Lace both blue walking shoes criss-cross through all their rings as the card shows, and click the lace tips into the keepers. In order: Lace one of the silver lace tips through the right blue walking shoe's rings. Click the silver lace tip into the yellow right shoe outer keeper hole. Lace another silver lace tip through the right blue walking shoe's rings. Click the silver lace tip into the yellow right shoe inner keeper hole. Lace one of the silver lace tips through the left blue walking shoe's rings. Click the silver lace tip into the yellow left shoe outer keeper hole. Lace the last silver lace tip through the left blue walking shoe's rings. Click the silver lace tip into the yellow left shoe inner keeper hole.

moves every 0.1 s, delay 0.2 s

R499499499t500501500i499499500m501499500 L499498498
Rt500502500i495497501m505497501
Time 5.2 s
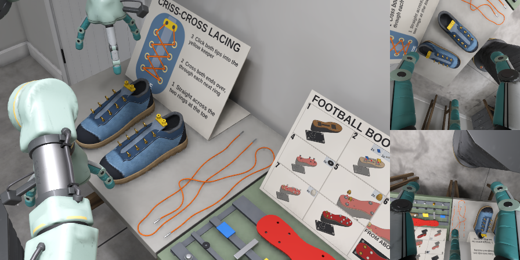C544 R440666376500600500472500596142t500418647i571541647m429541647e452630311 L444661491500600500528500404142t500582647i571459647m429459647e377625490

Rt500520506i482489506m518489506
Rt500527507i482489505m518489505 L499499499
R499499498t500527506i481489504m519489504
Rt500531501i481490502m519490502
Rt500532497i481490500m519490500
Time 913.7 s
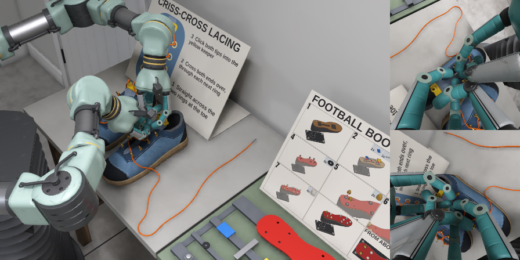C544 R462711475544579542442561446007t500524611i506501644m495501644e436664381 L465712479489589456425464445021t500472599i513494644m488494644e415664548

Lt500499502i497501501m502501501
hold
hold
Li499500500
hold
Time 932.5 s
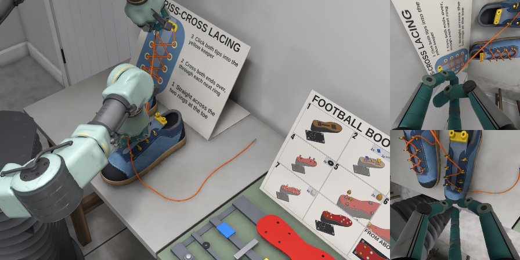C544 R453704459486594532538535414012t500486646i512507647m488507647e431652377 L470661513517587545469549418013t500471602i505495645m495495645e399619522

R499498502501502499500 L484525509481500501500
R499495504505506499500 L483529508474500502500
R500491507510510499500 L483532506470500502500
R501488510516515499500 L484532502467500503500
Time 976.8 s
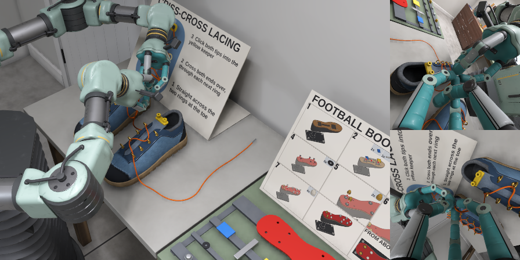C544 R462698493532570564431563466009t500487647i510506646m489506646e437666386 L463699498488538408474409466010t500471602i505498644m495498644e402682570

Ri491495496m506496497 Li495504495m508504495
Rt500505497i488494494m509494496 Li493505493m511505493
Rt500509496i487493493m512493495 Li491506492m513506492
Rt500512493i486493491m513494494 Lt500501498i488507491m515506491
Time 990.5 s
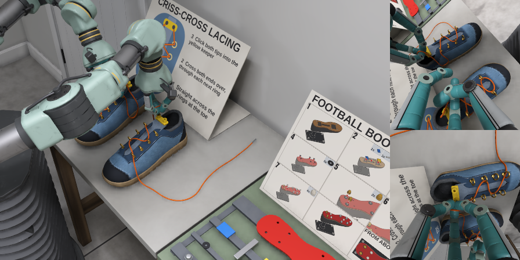C544 R470710492506600505401507491000t500491647i505504645m493502645e431655428 L440707505538578450418503443021t500472603i512493647m488493646e375670589

hold
hold
Lt500500501
Lt500500502
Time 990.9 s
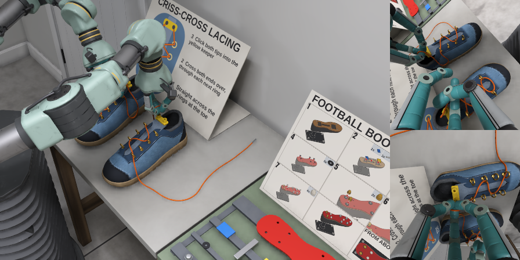C544 R470710492506600505401507491000t500491647i505504645m493503646e431655428 L440707505538578450418503443021t500472600i512493647m488493646e375670589

hold
hold
hold
Lt500500498
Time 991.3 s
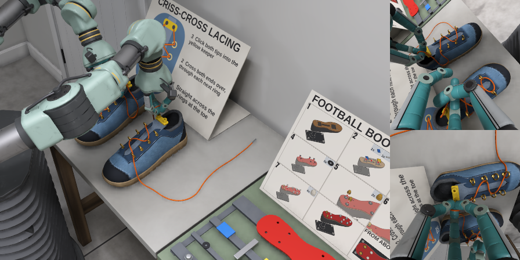C544 R470710492506600505401507491000t500491647i505504645m493503646e431655428 L440707505538578450418503443021t500472602i512493647m488493646e375670589

hold
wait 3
Lt500500501
Lt500500502
hold
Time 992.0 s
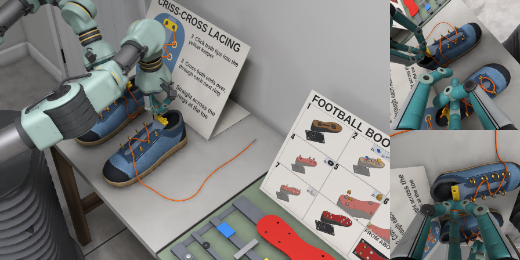C544 R470710492506600505401507491000t500491647i505504645m493503646e431655428 L440707505538578450418503443021t500472601i512493647m488493646e375670589

hold
hold
Lt500500498
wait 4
Lt500500501
Lt500500502
hold
hold
hold
Lt500500498
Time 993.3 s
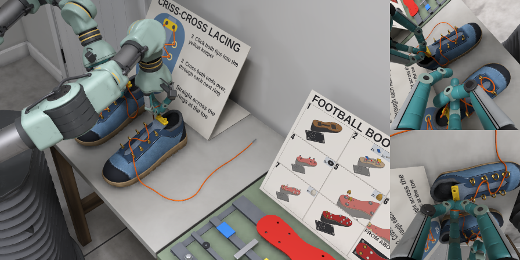C544 R470710492506600505401507491000t500491647i505504645m493503646e431655428 L440707505538578450418503443021t500472602i512493647m488493646e375670589

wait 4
Lt500500501
Lt500500502
hold
hold
hold
Lt500500498
hold
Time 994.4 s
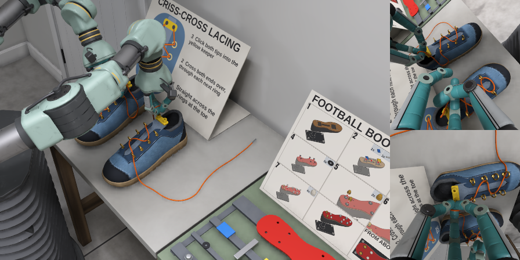C544 R470710492506600505401507491000t500491647i505504645m493503646e431655428 L440707505538578450418503443021t500472601i512493647m488493646e375670589

hold
hold
hold
Lt500500501
Lt500500502
hold
hold
hold
Lt500500498
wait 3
Lt500500501
hold
Lt500500502
hold
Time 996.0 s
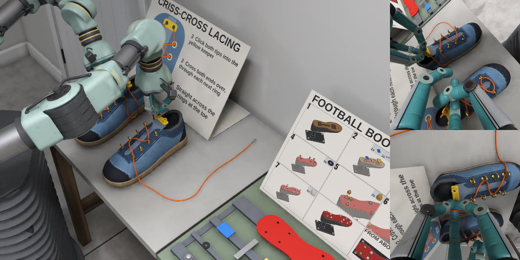C544 R470710492506600505401507491000t500491647i505504645m493503646e431655428 L440707505538578450418503443021t500472601i512493647m488493646e375670589

hold
hold
Lt500500498
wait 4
Lt500500501
Lt500500502
hold
hold
hold
Lt500500498
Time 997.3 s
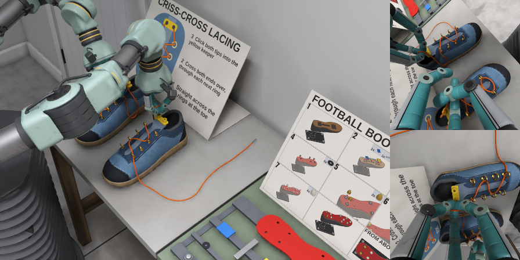C544 R470710492506600505401507491000t500491647i505504645m493503646e431655428 L440707505538578450418503443021t500472602i512493647m488493646e375670589

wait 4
Lt500500501
Lt500500502
hold
hold
hold
Lt500500498
hold
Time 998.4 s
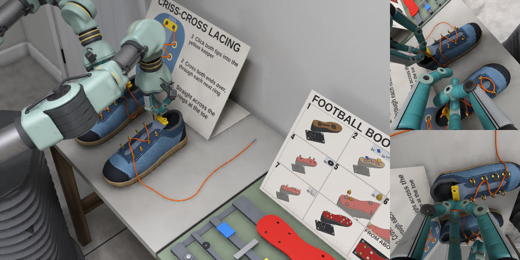C544 R470710492506600505401507491000t500491647i505504645m493503646e431655428 L440707505538578450418503443021t500472601i512493647m488493646e375670589

hold
hold
hold
Lt500500501
Lt500500502
hold
hold
hold
Lt500500498
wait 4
Lt500500501
Lt500500502
hold
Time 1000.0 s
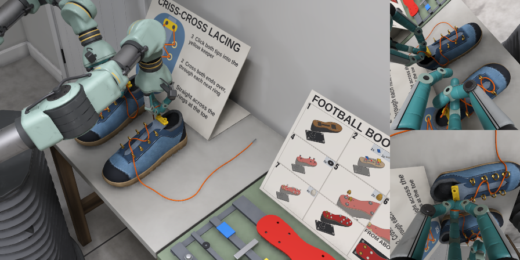C544 R470710492506600505401507491000t500491647i505504645m493503646e431655428 L440707505538578450418503443021t500472601i512493647m488493646e375670589

hold
hold
Lt500500498
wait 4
Lt500500501
Lt500500502
R498497498
R497495498499499501500
R497491496499498502500
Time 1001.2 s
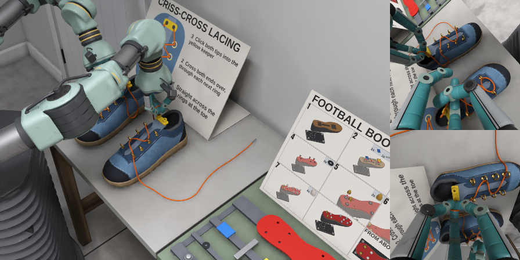C544 R470710492506600505401507491000t500491647i505504645m493503646e431655428 L440707505538578450418503443021t500472602i512493647m488493646e375670589

R496487494498496503500 Lt500500498
R497484491497493503500
R498482488496489503500
R503483483497485503500
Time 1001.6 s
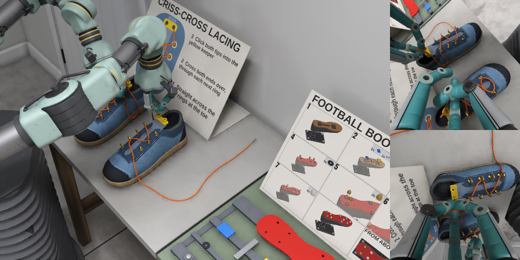C544 R469707491504600503401504488000t500491647i505504645m493503646e430654429 L440707505538578450418503443021t500472601i512493647m488493646e375670589

R508487478498482503500
R513492474499479502500 Lt500500501
R517495472499478501500 Lt500500502
R518500472500477500500
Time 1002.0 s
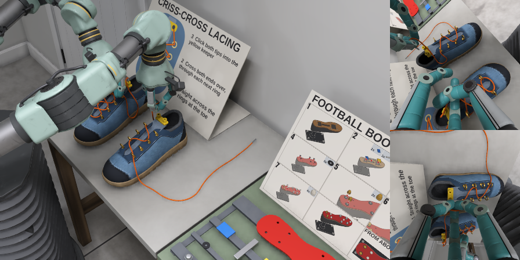C544 R471703486500600500404500471000t500491647i505504645m493503646e429651429 L440707505538578450418503443021t500472601i512493647m488493646e375670589

R519504473500477499500
R518510474500477500500 L499498499
R517516475500477500500 L500498499501500500500t500500498
R516521477500478500500 L504496498
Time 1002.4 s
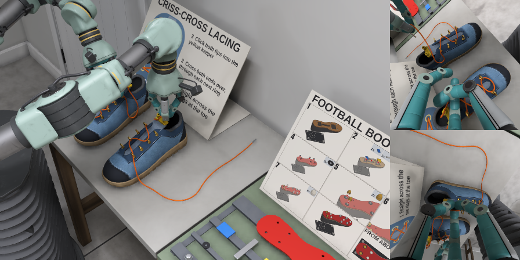C544 R476703478500600500413500450000t500491647i505504645m493503646e430651425 L440707505538578450418503443021t500472603i512493647m488493646e375670589

R514526479500480499500 L508493497502500501500
R512529482500483499500 L514490495502500501500
R510532485500486500500 L520487494503500502500
R508533489500489500500 L524488493503500502500t500500501
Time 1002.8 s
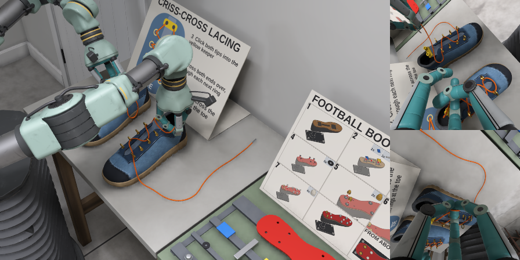C544 R483710470500600500430500428000t500491647i505504645m493503646e433654420 L442706504537579451418503443021t500472600i512493647m488493646e377670588

R506534491500491500500 L526490493503500502500t500500502
R503532493 L527494493
R501530495500496500500 L527497493
R500524497 L526500493501500500500
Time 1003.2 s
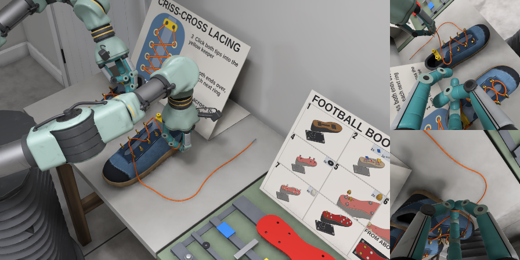C544 R486722467500600500440500420000t500491647i505504645m493503646e435661417 L450703503535581454418503443021t500472602i512493647m488493646e384666583

R500520498 L524502494t500500498
R499514498 L518502495
R499509498 L512502496
L506500497
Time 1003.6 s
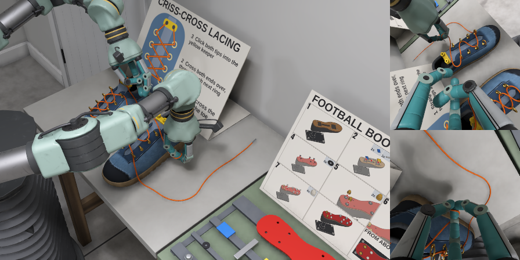C544 R487730466500600500442499418000t500491647i505504645m493503646e437666416 L459703501535582454418503443021t500472601i512493647m488493646e390665579

hold
R498499499 Lt500500501
Lt500500502
L499499499
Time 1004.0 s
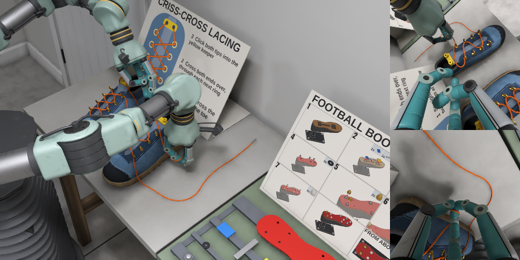C544 R487732466500600500442499418000t500491647i505504645m493503646e437668416 L461704500535582455418503443021t500472600i512493647m488493646e392666577

hold
hold
Lt500500498
hold
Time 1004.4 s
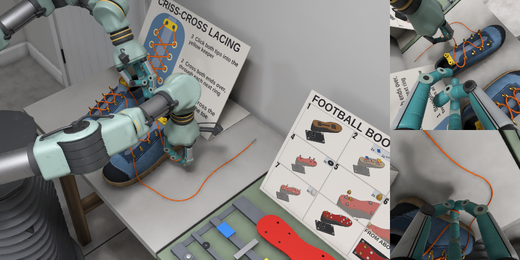C544 R487732466500600500442499418000t500491647i505504645m493503646e437668416 L461704500535582455418503443021t500472602i512493647m488493646e392666577

hold
R499497499 L498497499498499501500
R498494499 L498495499495497502500
R498489499 L498492500489494504500t500500501
R498483499 L498490500484492506500t500500502
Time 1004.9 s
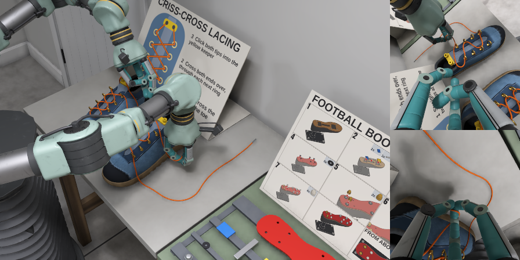C544 R487732466500600500442499418000t500491647i505504645m493503646e437668416 L461704500535582454418503443021t500472600i512493647m488493646e392666577

R498478499500500499500 L498488499480490508500
R497473500 L498487499478490509500
R497470500 L498487499478489509500
R496468501 L498488499478489509500t500500498e491518509
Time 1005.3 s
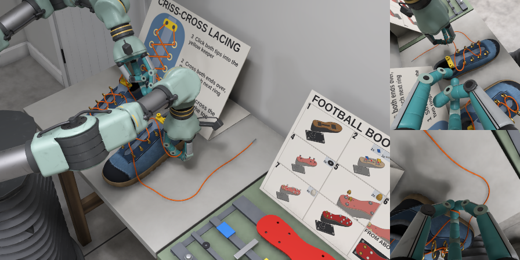C544 R487727466500600500442500418000t500491647i505504645m493503646e437665416 L461701500534575443424486436021t500472602i512493647m488493646e390669580

R496468501 L499489498477489509500e490518509
R495467502 L499490498477489509500
R494468503 L499492498477489509500
R493467504 L500493497477488509500t500500501
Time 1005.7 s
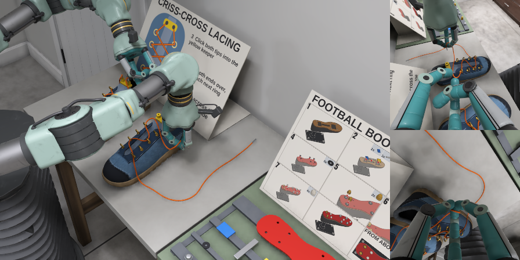C544 R486718467500600500442500418000t500491647i505504645m493503646e435659417 L461697500534564431434464434021t500472601i512493647m488493646e387675583

R492468505501500500500 L500494497477488509500
R491468506 L500495496477488509500t500500502
R490470507 L501495496477489508500
R489470507 L501496495477489508500
